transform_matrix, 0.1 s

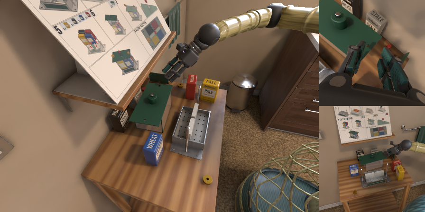R 833 7 152, 56 46 -69, 63 -78 -1, 40. Camera 541 567 581, 38 -59 -71, -87 -49 -7
matrix: 0.537 0.631 0.560 0.833 0.431 -0.775 0.461 0.007 0.725 -0.006 -0.689 0.152; gripper: 0.040

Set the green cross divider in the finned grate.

matrix: 0.597 0.457 0.660 0.866 0.303 -0.890 0.341 -0.024 0.743 -0.004 -0.670 0.145
